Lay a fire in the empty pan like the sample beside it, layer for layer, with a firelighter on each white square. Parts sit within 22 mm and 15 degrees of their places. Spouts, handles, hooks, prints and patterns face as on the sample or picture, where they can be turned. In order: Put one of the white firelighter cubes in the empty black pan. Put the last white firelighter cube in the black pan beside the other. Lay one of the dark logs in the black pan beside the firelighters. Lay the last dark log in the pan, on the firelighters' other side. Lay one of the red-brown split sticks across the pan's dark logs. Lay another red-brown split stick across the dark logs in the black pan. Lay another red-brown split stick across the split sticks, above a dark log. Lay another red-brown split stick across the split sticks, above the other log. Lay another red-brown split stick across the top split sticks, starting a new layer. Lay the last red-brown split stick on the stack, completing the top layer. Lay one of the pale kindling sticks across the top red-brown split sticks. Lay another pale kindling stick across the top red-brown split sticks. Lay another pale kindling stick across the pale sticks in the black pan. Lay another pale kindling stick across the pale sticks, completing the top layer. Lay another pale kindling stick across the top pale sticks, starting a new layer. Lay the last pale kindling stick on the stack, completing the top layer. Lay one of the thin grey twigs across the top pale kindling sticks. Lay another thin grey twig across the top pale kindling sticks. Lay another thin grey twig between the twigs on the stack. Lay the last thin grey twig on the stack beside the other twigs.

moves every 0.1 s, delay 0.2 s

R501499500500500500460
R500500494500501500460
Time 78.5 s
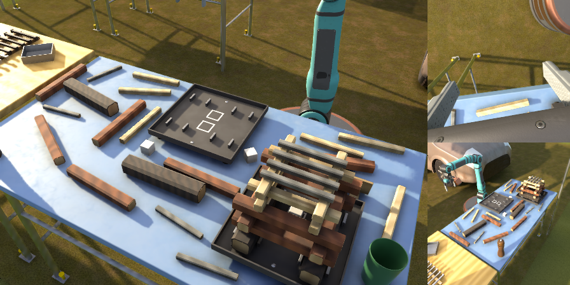C543 R477653627500600500591500459110

R498502485500502500460
R495506469500506500463
R492510453500512500500
R489513441500517500500
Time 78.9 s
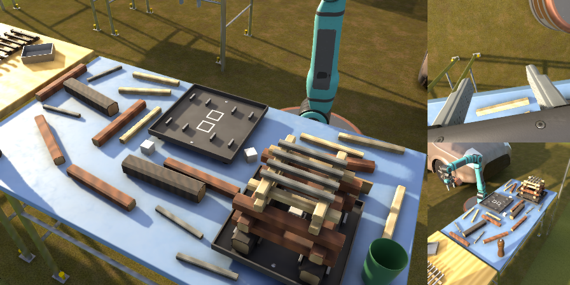C543 R476654624500600500590500457060

R488514434500520501500
R487514432499522501500
R488514432499522501500
R488514432499522500500
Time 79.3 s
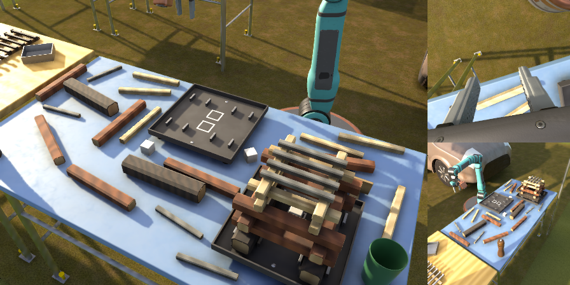C543 R472658604500600501581500441052

R487514432499522500500
R487514432499523501500
R487515432499523501500
R487515432500523501500
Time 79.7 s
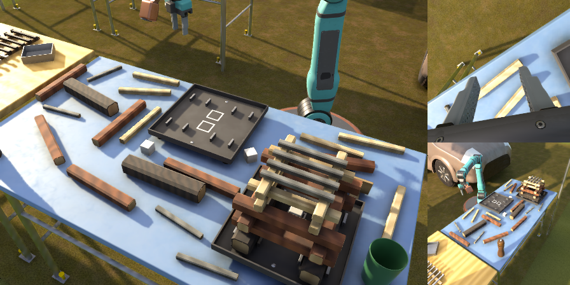C543 R468663581501600501562500422052

R487514432500522500500
R487514432499522500500
R487515432499522500500
R488515432499522501500
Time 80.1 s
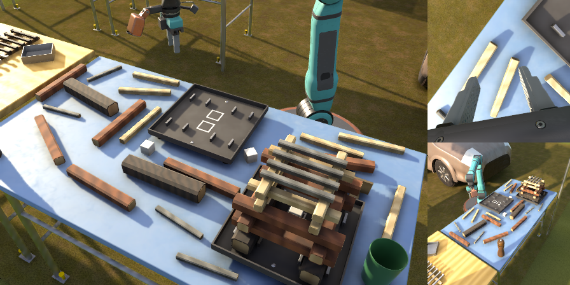C543 R463669558500600501539501408052

R488515431499522501500
R488514432499522501500
R487515432499522500500
R487515432500523500500
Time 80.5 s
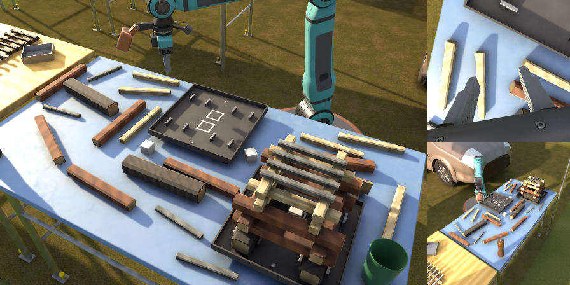C543 R459674534500600500514500401052

R487515432500523500500
R488515433500522500500
R488516433499522500500
R487517433499522500500
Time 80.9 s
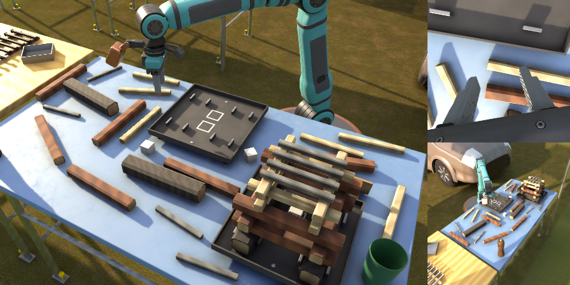C543 R454680511500600501487501401052

R487518433499522501500
R488518435499522501500
R489520439500521500500
R491520450500517500500
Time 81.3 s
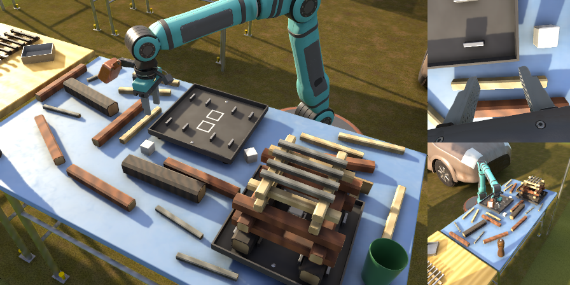C543 R449686488500600500462501408052

R494519465500512500500
R497514481499507500500
R500506492
hold
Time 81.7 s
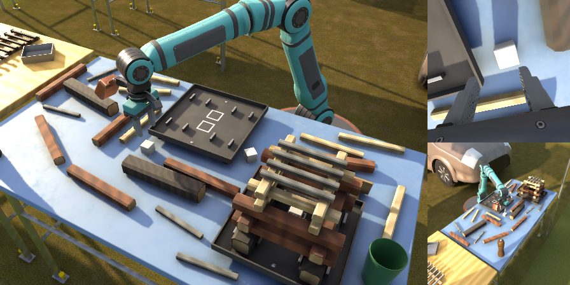C543 R446693472500600501445501417052

R501499500
hold
hold
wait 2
R502497501
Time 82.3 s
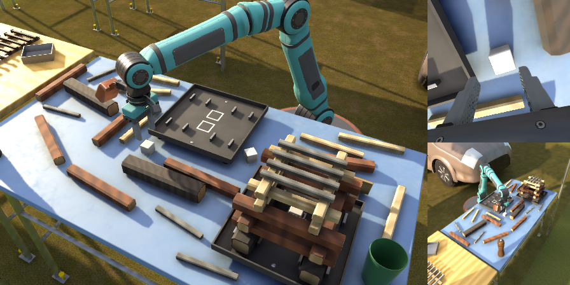C543 R446695471501600500443500418052

hold
R502496501
hold
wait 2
R502502498500499500500
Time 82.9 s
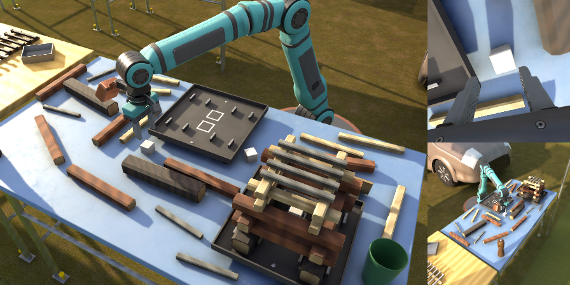C543 R446694471501600500443500418052

R502506495500498500500
R502514494500496500500
R501521495500494501500
R501528497
R501532499500497500500
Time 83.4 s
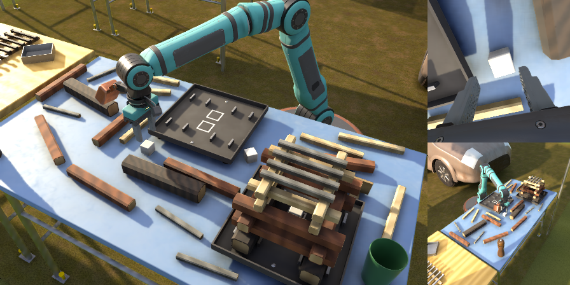C543 R446696469501600500445500416052

R501530500500499500500
R501523501
R502513501
hold
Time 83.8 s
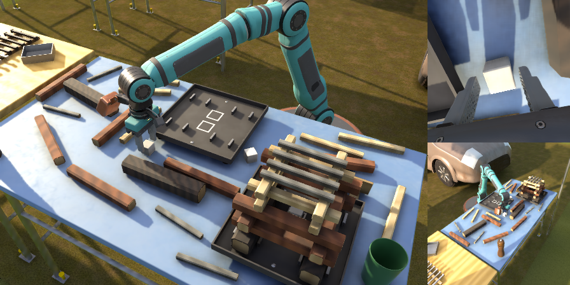C543 R446707469500600500449500414052

hold
R501498500500500500478
hold
hold
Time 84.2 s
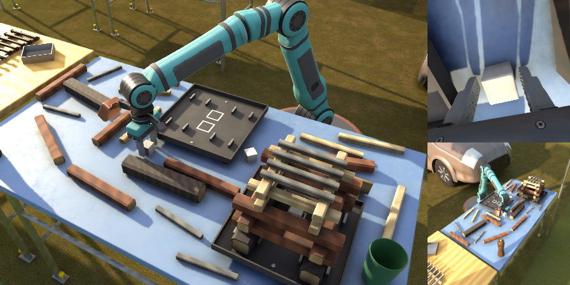C543 R446710469500600500449500414052

hold
R501497501
R501489501500500500494
R502479501
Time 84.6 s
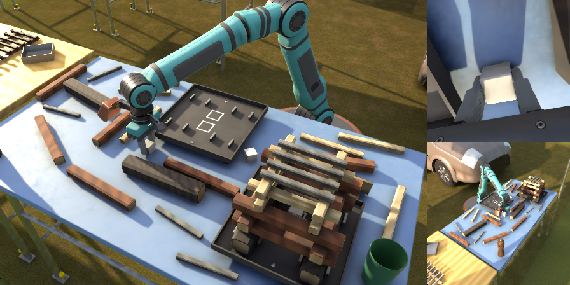C543 R446710469500600500449500414034

R506463504
R512452508500499500500
R523448516
R534454523
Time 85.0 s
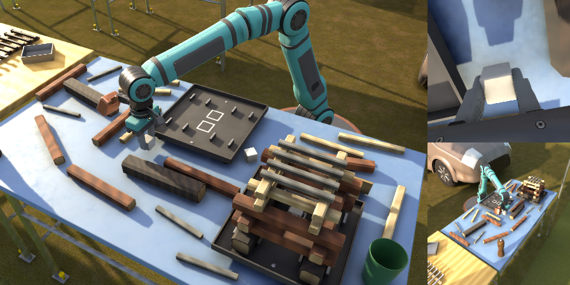C543 R447703469500600500449500414034

R544466530500499500500
R551477534
R554488536500499500500
R555495537500499500500
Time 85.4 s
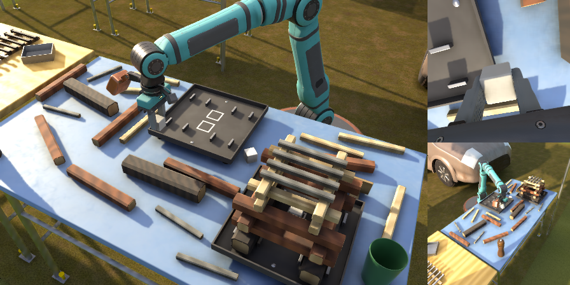C543 R458689477500600500450500413034

R555500538
R555503538500499500500
R555506538
R554509537500499500500
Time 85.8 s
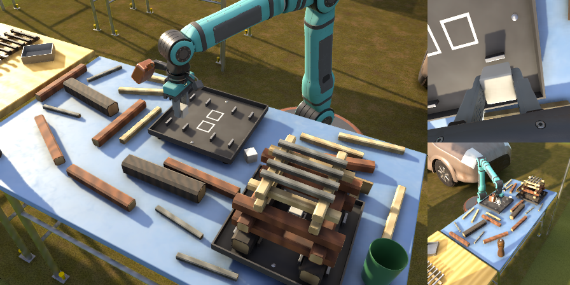C543 R476687490500600500451500413034

R551512535
R546514531501499500500
R534516523501499500500
R522516515
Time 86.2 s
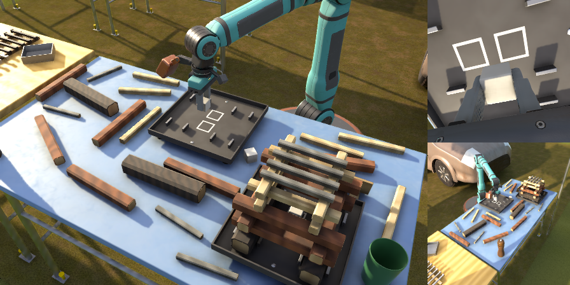C543 R494691502500600499452499412034

R511511507
hold
hold
hold
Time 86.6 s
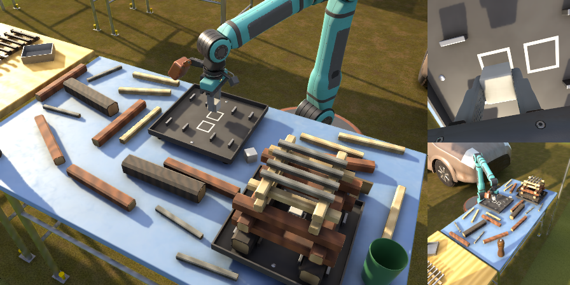C543 R501696507500600500452500412034

R502508501
R502516501
R502520501
R501516500
R501510500
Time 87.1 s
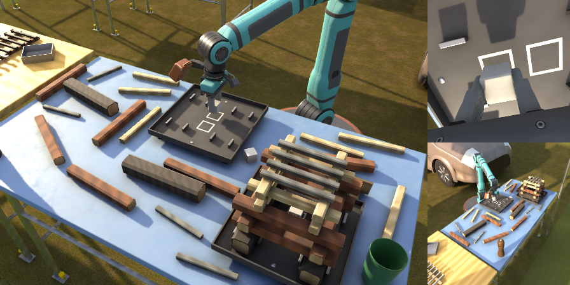C543 R501699507500600500452500412034

R501505500500500500514
hold
hold
hold
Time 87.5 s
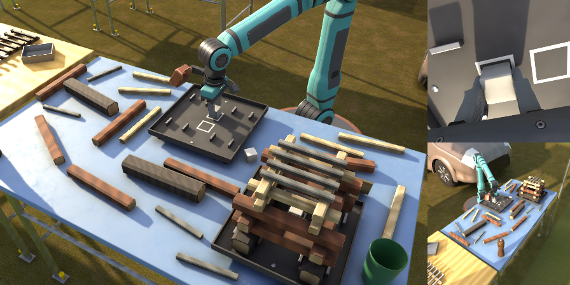C543 R501703507500600500452500412039

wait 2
R501489501
R501476501
R501457500499499500500
R502443499500498500500
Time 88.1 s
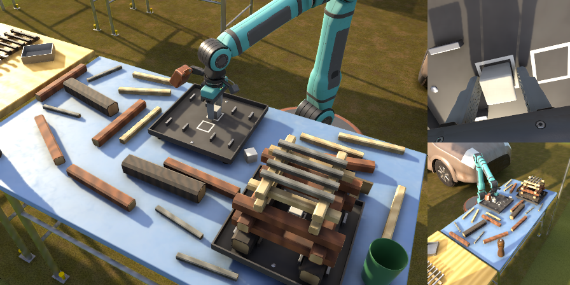C543 R501703507500600501452501412048

R503433497500495500500
R507430495500493500506
R512431490500492500500
R518434483500492500500
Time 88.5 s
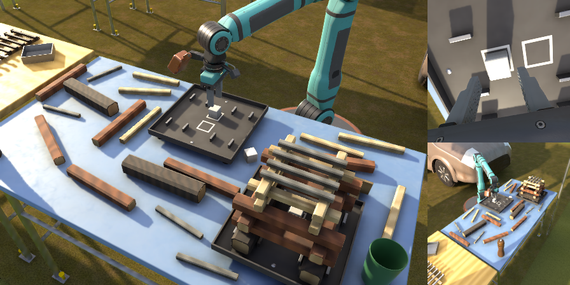C543 R501687507500600500454500411048

R525440475500492500500
R531446468500491500500
R537453462500491500500
R541460458500491500500
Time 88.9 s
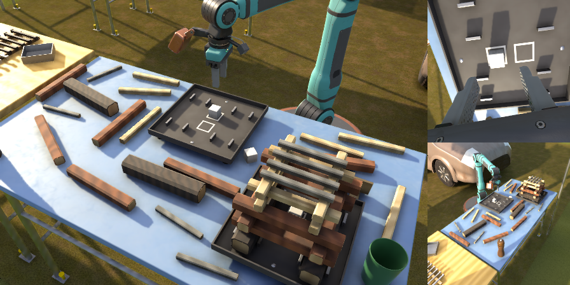C543 R506664501500600500463500407054

R545466455499492499500
R547471453499492499500
R548475452499492499500
R548479451500491500500
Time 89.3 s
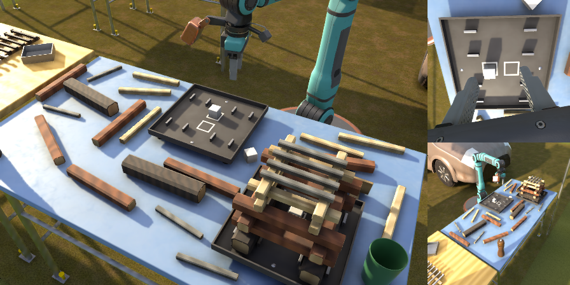C543 R519650488499600501473501404054

R548482450500491499500
R549484450500491499500
R549485449499492499500
R549486449499492499500
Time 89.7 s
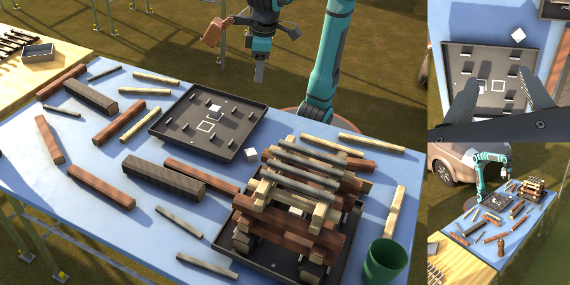C543 R535642471499600501483501402054

R549488449499491500500
R550489449499491500500
R550490449500491499500
R550491449500492499500
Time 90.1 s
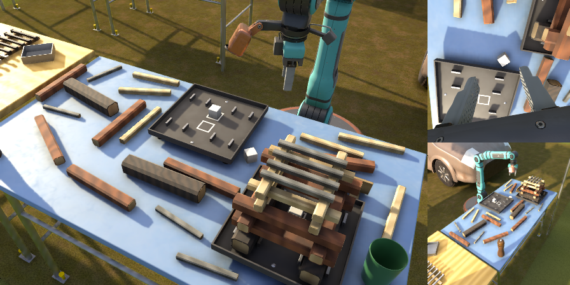C543 R551637454500600500493500400054

R549492448500492499500
R550494448499491499500
R550495448499491499500
R550496449499491499500
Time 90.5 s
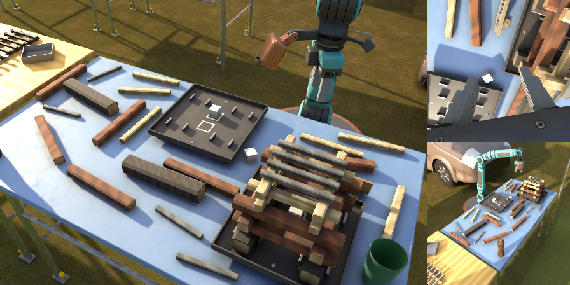C543 R568634437499600501503501400054

R549497449500492499500
R549499449500492500500
R549502449500492500500
R549506449499491499500
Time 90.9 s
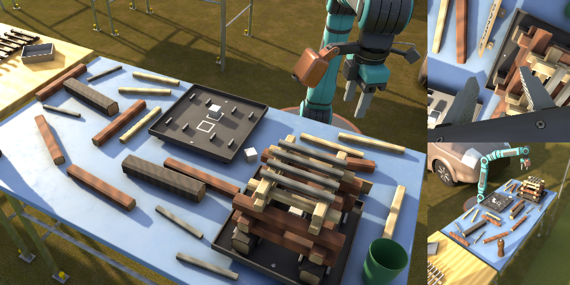C543 R585632419500600500513500401054

R547513451499491499500
R544520454499491499500
R537532463500492499500
R527541473500493499500
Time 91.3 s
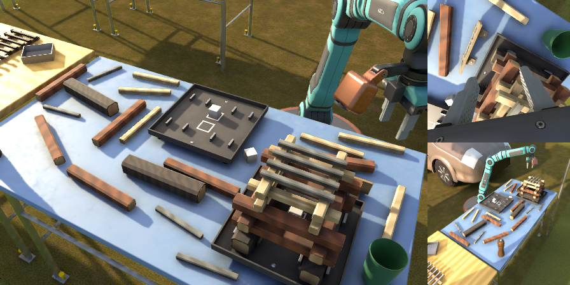C543 R601634402500600500523500403054

R515540485500495500500
R507532494499496500500
R502518500
hold
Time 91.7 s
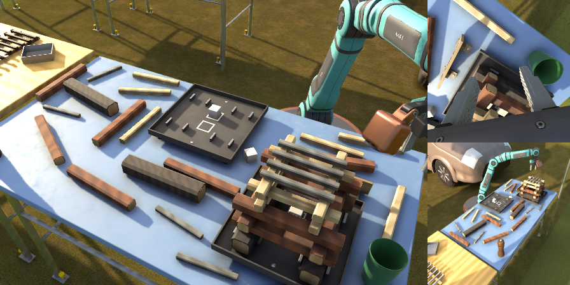C543 R612647390500600501532501405054

hold
R499499501
hold
hold
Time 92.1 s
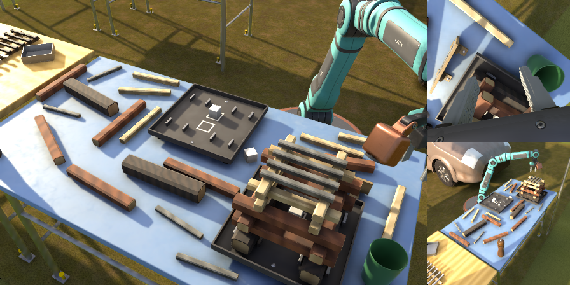C543 R613652390500600500534500406054

hold
hold
R498499502
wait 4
R497490504500500500491
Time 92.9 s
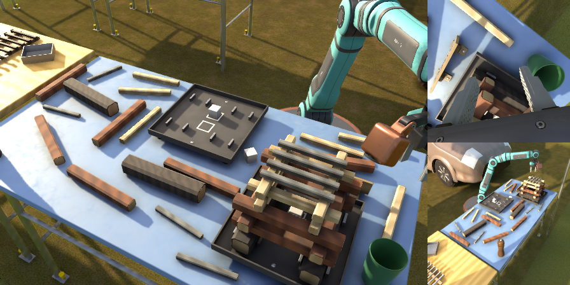C543 R612652390500600500534500406054

R492481508
R479477518500501500500
R466479529500503500500
R455487539500504500500
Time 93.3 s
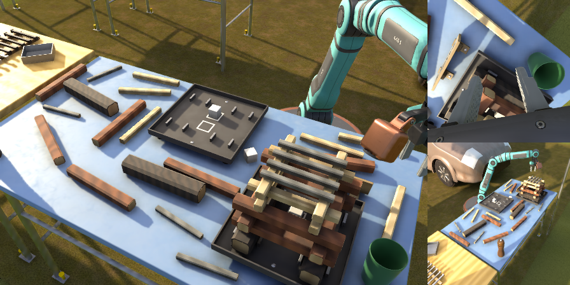C543 R611649391500600500533500406045

R449493544500504500500
R448500545500504500500
R447503546500504500500
R447506546500505500500
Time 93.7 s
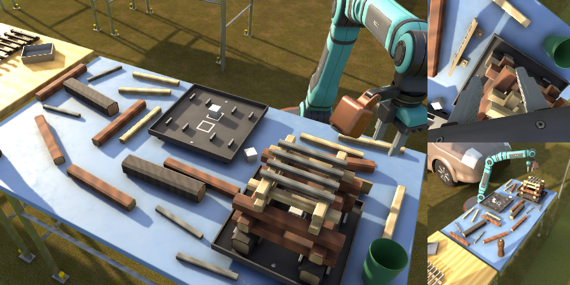C543 R596645403500600500529500404045

R447508546500505500500
R447510545500504501500
R447511545500504501500
R447513545500504501500
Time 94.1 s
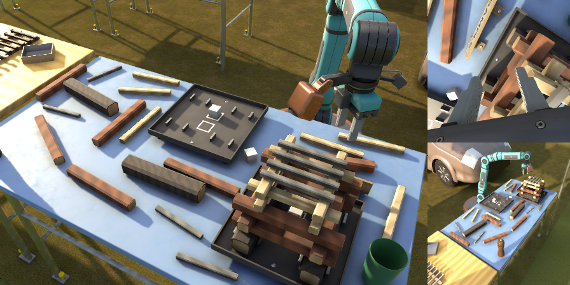C543 R578648418501600500524500403045

R448514545500505501500
R449517545500504501500
R450519544500504501500
R451523543501504500500
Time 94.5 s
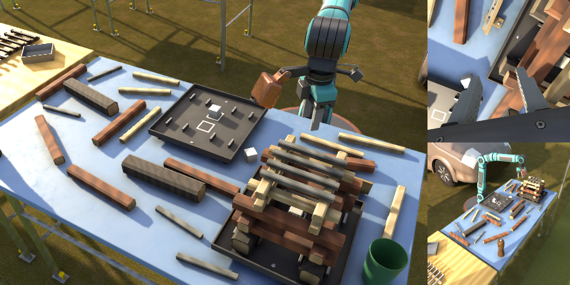C543 R560652433500600500519500402045

R452528541501505500500
R455535538501505501500
R459541535500505501500
R466549530500504501500
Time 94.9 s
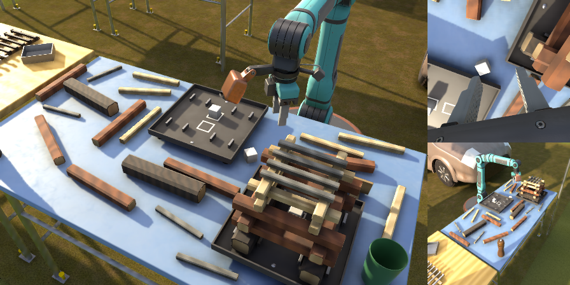C543 R543661447501600500514500401045

R473556524500504501500
R482559516500504501500
R490557510500504501500
R495547505
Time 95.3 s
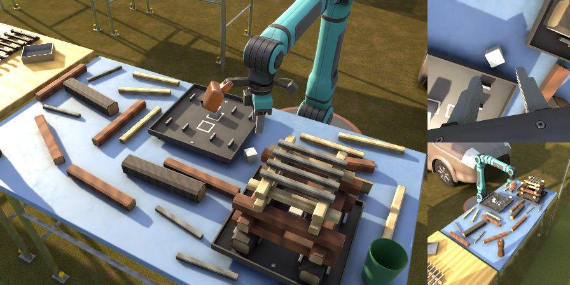C543 R532678457501600500509500400045

R498535503500502500500
R500519502
hold
hold
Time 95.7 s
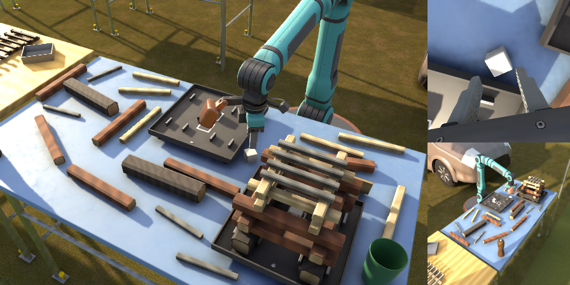C543 R529694459500600500506500400045

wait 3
R501499500
R502499499
hold
R502499500
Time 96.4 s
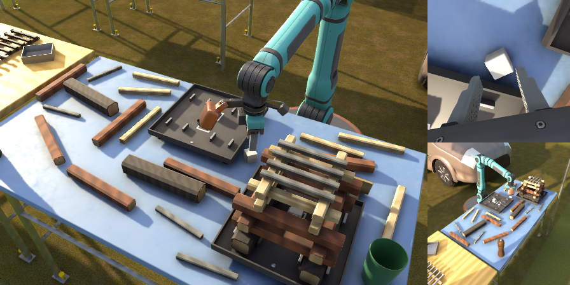C543 R529695459500600500505500400045

hold
hold
R500498501500498500495
R500499501500495500500
R500503501500489500500
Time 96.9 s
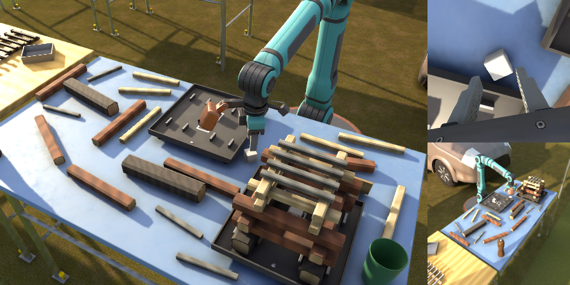C543 R530695458500600500505500400045

R501509501500485501500
R501512501500484501500
R501514500500485500500
R500521500
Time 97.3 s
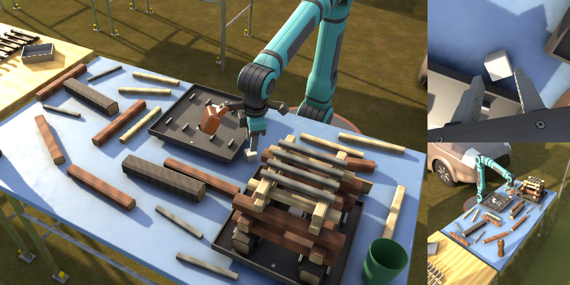C543 R530697459500600500518500402040

R500530500500495500500
R501531501
R501525501
R501515501
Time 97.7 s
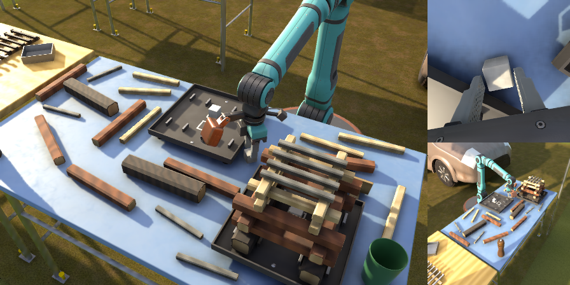C543 R530705458500600501529500404040

hold
hold
R501499501500500500490
hold
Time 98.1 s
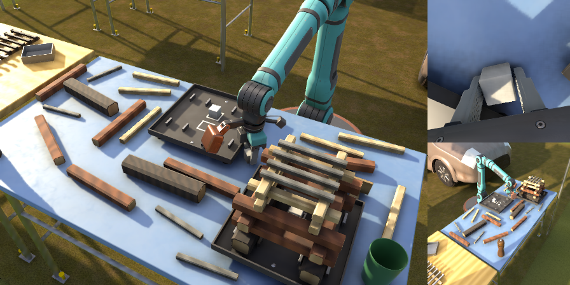C543 R530711458500600500529500404040

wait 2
R500497500499500500495
R500489500
R500477501500501500500
R499460503500503500500
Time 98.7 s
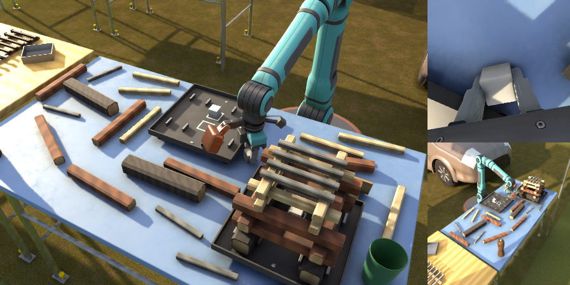C543 R530711458500600500529500404034

R495447506500506500500
R486445514500512500500
R476452523500518500500
R466466533500522500500
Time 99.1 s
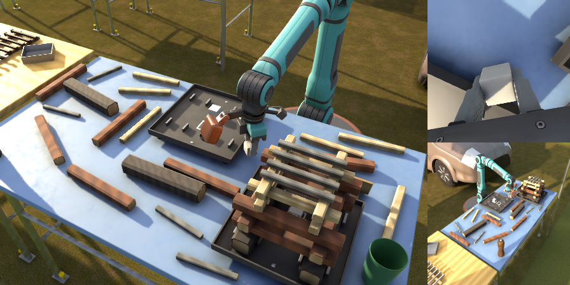C543 R529700459500600500526500403034

R460478539501524500500
R457488542501524500500
R456495543501524501500
R455502543501524501500
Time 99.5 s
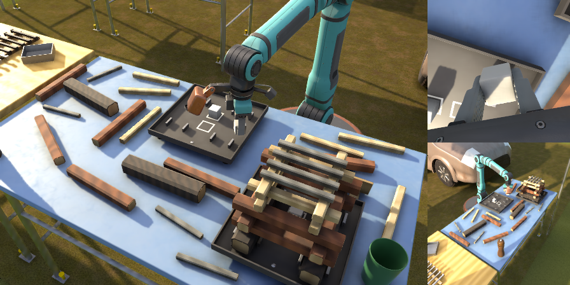C543 R519687468501600499503499400034

R455507542500524501500
R459516539500523501500
R465522534501521501500
R476526524501516500500
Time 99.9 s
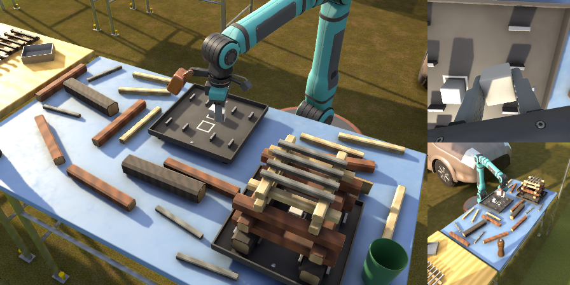C543 R502687484501600499471500404034

R486524514501511500500
R495516506500506500500
R499507502500503501500
hold
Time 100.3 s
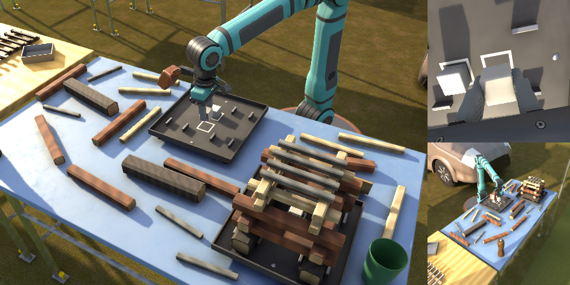C543 R494695491501600500455500411034

hold
hold
R502508500
R502516500
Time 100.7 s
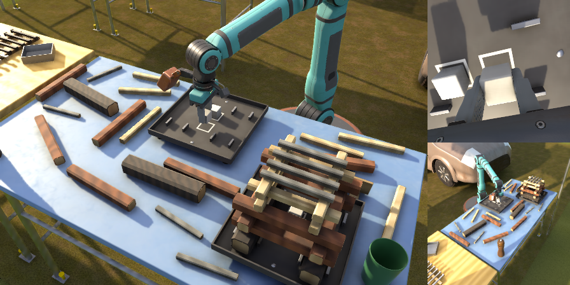C543 R493697492500600500453500412034

R501519500
R501515500
R501509501
R501505501500500500514
